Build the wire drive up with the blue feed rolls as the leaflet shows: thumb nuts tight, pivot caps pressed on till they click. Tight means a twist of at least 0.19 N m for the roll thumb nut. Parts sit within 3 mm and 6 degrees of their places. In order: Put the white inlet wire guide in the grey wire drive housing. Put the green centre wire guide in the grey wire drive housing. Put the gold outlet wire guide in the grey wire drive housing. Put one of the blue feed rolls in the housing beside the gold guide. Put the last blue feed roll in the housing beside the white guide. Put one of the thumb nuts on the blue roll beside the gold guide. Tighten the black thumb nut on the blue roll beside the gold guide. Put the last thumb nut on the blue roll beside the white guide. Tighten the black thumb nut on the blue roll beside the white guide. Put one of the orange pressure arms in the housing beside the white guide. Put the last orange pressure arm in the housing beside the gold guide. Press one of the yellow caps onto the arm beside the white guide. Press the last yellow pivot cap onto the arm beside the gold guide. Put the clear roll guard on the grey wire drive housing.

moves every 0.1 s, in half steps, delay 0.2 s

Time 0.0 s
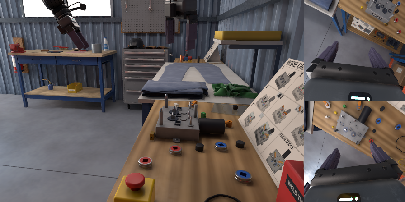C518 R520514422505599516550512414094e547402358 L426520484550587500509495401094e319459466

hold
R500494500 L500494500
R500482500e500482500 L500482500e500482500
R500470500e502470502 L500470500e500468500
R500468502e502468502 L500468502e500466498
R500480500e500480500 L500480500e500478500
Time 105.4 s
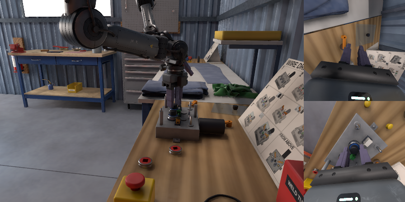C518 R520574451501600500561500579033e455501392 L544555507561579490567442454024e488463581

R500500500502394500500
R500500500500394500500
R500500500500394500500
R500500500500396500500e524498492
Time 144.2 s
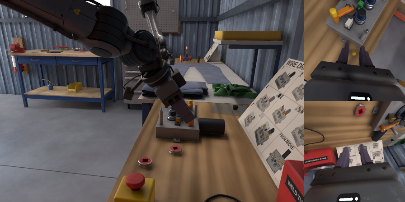C518 R522555379558579521487484598034e413472343 L515579477512581443402500480032e492473572

hold
L500500500
hold
L502508500500500502500
L502522500
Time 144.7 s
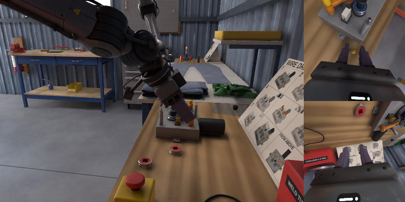C518 R522555379558579521487484598034e413472343 L514583478512581443402501481032e492474571

L502528500
L500526498
L500518500
hold
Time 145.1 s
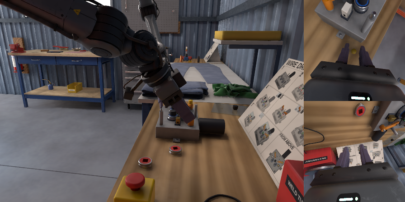C518 R522555379558579521487484598034e413472343 L514588478511581442402500481032e492477568

hold
L500500500500500500467
hold
hold
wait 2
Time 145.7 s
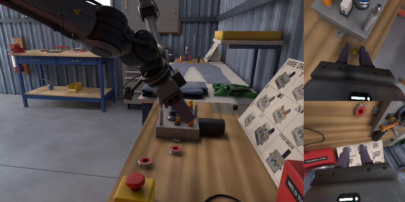C518 R522555379558579521487484598034e413472343 L514589478511581443402500481032e492477568

hold
L500496500
L500478498
L501454494
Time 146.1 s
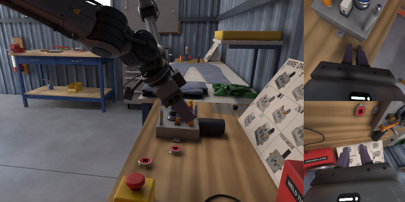C518 R522555379558579521487484598034e413472343 L514589478511581443402500481016e492477568

L504428491
L507410483e502464533
L511402472
L511406459
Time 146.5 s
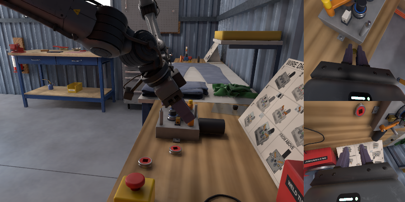C518 R522555379558579521487484598034e413472343 L515577476511581443402500481015e493471574

L520430434
L526460413
L528486397
L531504396
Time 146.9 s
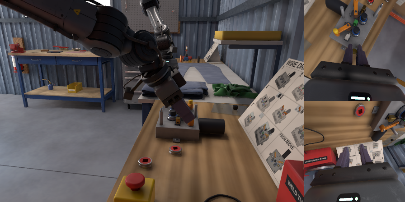C518 R522556379558579521487484598034e413472343 L518560465511581443402500481015e497472572

L531512396
L531514396
L528516397
L528518401
